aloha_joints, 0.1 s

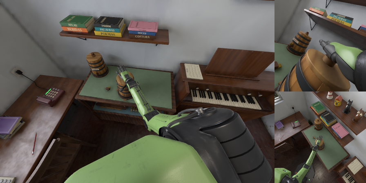R joints 20 -1 68 -17 0, 687 -146 991, 55 1 -83, 83 0 55, 30, tips 56 104 74, 27 143 97, 4 153 102, -18 145 97. Torso joints 904. Base. Camera 112 -28 1646, 50 -22 -84, -41 -91 0
[0.342, -0.013, 1.187, -0.300, 0.000, 0.31, 0.056, 0.104, 0.074, 0.027, 0.143, 0.097, 0.004, 0.153, 0.102, -0.018, 0.145, 0.097, 0.904, 0.000, 0.000, 0.000]

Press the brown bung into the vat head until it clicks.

[0.356, -0.012, 1.157, -0.288, 0.002, 0.31, 0.056, 0.104, 0.074, 0.027, 0.144, 0.096, 0.004, 0.153, 0.102, -0.018, 0.145, 0.097, 0.904, 0.000, 0.000, 0.000]
